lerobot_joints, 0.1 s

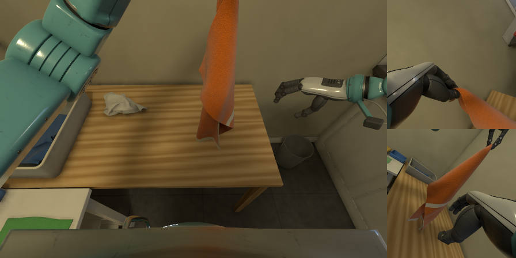R joints 19 61 -12 106 99 -58 -41, 448 -285 382, 19 28 -94, 53 78 34, 60, tips 15 9 124, 21 85 126, 4 85 125. L joints 86 -2 -44 86 30 -90 36, 544 -71 663, 38 -17 -91, -83 38 -42, 0, tips 15 -38 126, 21 -52 126, 5 -51 127. Torso joints 491. Base. Head 0 54. Camera 95 0 758, 58 0 -81, 0 -100 0
{"right_j1.pos": 19.1, "right_j2.pos": 60.7, "right_j3.pos": -12.2, "right_j4.pos": 105.9, "right_j5.pos": 99.4, "right_j6.pos": -57.9, "right_j7.pos": -41.4, "right_grip.pos": 63, "right_thumb_x.pos": 15.3, "right_thumb_y.pos": 9.2, "right_thumb_z.pos": 124.0, "right_index_x.pos": 20.8, "right_index_y.pos": 84.7, "right_index_z.pos": 125.6, "right_middle_x.pos": 4.4, "right_middle_y.pos": 84.6, "right_middle_z.pos": 124.9, "left_j1.pos": 85.6, "left_j2.pos": -2.4, "left_j3.pos": -43.6, "left_j4.pos": 86.3, "left_j5.pos": 30.2, "left_j6.pos": -89.9, "left_j7.pos": 35.6, "left_grip.pos": 0, "left_thumb_x.pos": 14.8, "left_thumb_y.pos": -37.9, "left_thumb_z.pos": 125.5, "left_index_x.pos": 21.2, "left_index_y.pos": -52.1, "left_index_z.pos": 125.9, "left_middle_x.pos": 4.7, "left_middle_y.pos": -50.8, "left_middle_z.pos": 127.1, "t1.pos": 490.6, "forward.pos": 0.0, "left.pos": 0.0, "turn_left.pos": 0.0, "pan.pos": 0.0, "tilt.pos": 54.4}

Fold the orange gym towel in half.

{"right_j1.pos": 19.0, "right_j2.pos": 60.7, "right_j3.pos": -12.1, "right_j4.pos": 105.9, "right_j5.pos": 99.4, "right_j6.pos": -57.9, "right_j7.pos": -41.4, "right_grip.pos": 63, "right_thumb_x.pos": 15.5, "right_thumb_y.pos": 9.4, "right_thumb_z.pos": 124.0, "right_index_x.pos": 20.8, "right_index_y.pos": 84.6, "right_index_z.pos": 125.7, "right_middle_x.pos": 3.8, "right_middle_y.pos": 84.3, "right_middle_z.pos": 125.7, "left_j1.pos": 85.6, "left_j2.pos": -2.5, "left_j3.pos": -43.6, "left_j4.pos": 86.3, "left_j5.pos": 30.2, "left_j6.pos": -89.9, "left_j7.pos": 35.6, "left_grip.pos": 0, "left_thumb_x.pos": 18.6, "left_thumb_y.pos": -71.2, "left_thumb_z.pos": 110.0, "left_index_x.pos": 18.9, "left_index_y.pos": -32.1, "left_index_z.pos": 115.8, "left_middle_x.pos": 4.7, "left_middle_y.pos": -37.1, "left_middle_z.pos": 119.0, "t1.pos": 490.6, "forward.pos": -0.1, "left.pos": 0.0, "turn_left.pos": 0.0, "pan.pos": 0.0, "tilt.pos": 54.3}
